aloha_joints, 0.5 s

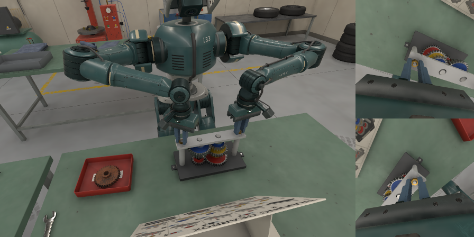R joints 107 35 -111 113 -82 75 112, 404 -118 958, 0 0 -100, -61 -79 0, 17. L joints 93 37 -95 112 91 -85 -97, 407 113 958, 0 -2 -100, 15 -99 1, 17. Torso joints 401. Base. Camera 872 -216 1443, -77 14 -62, 21 98 -3
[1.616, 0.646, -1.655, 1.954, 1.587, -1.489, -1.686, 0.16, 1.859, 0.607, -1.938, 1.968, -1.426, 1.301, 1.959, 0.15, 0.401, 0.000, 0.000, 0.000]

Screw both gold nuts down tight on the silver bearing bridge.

[1.615, 0.647, -1.652, 1.950, 1.591, -1.494, -1.734, 0.29, 1.861, 0.612, -1.939, 1.968, -1.423, 1.301, 1.995, 0.29, 0.401, 0.000, 0.000, 0.000]
